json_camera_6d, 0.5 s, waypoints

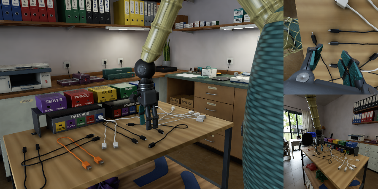R 29 120 918, 7 97 23, -38 -19 91, 57. Base. Camera 398, -2 -97 -23
{"arm": {"position": [0.029, 0.120, 0.918], "rotation": [-0.924, 0.151, -0.351, -0.376, -0.191, 0.907], "gripper": 0.057}, "base": [0.000, 0.000, 0.000]}

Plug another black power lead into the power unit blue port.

{"arm": {"position": [-0.031, 0.083, 1.075], "rotation": [-0.995, -0.094, -0.029, -0.009, -0.216, 0.976], "gripper": 0.058}, "base": [0.000, 0.000, 0.000]}
